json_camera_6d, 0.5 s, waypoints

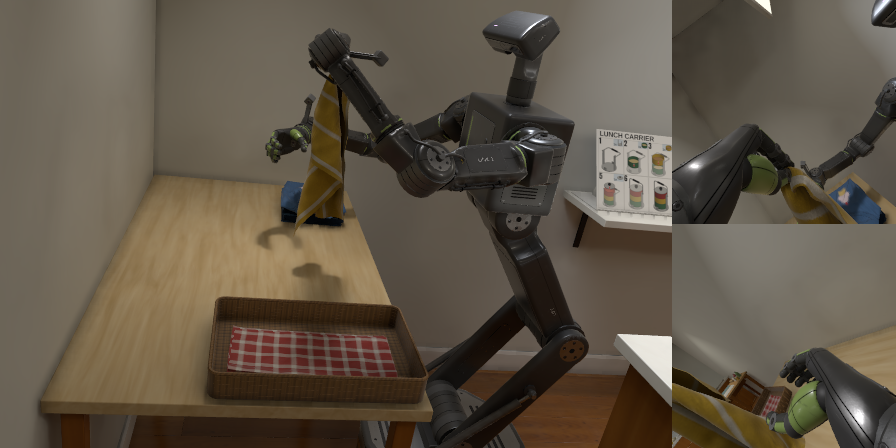R -119 -202 1586, 29 48 -83, -94 1 -33, 51, tips 15 14 125, 21 80 125, 4 80 126, -12 81 122, -27 82 109. L 4 -351 1364, -6 39 92, -13 91 -39, 0, tips 14 -40 125, 21 -51 126, 6 -51 127, -12 -47 121, -28 -49 109. Base. Camera 722, 13 -92 -38
{"right": {"position": [-0.119, -0.202, 1.586], "rotation": [0.152, -0.877, -0.456, -0.945, 0.007, -0.328], "gripper": 0.051, "thumb": [0.015, 0.014, 0.125], "index": [0.021, 0.080, 0.125], "middle": [0.004, 0.080, 0.126], "ring": [-0.012, 0.081, 0.122], "little": [-0.027, 0.082, 0.109]}, "left": {"position": [0.004, -0.351, 1.364], "rotation": [0.991, 0.137, 0.002, -0.126, 0.912, -0.390], "gripper": 0.000, "thumb": [0.014, -0.040, 0.125], "index": [0.021, -0.051, 0.126], "middle": [0.006, -0.051, 0.127], "ring": [-0.012, -0.047, 0.121], "little": [-0.028, -0.049, 0.109]}, "base": [0.000, 0.000, 0.000]}

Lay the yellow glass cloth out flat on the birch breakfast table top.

{"right": {"position": [-0.145, -0.186, 1.519], "rotation": [0.176, -0.879, -0.442, -0.795, 0.139, -0.591], "gripper": 0.052, "thumb": [0.015, 0.014, 0.125], "index": [0.021, 0.080, 0.125], "middle": [0.004, 0.081, 0.126], "ring": [-0.012, 0.081, 0.122], "little": [-0.027, 0.083, 0.109]}, "left": {"position": [0.004, -0.351, 1.363], "rotation": [0.991, 0.137, 0.002, -0.126, 0.912, -0.390], "gripper": 0.000, "thumb": [0.019, -0.073, 0.108], "index": [0.019, -0.031, 0.117], "middle": [0.005, -0.040, 0.121], "ring": [-0.012, -0.047, 0.121], "little": [-0.028, -0.049, 0.109]}, "base": [0.000, 0.000, 0.000]}
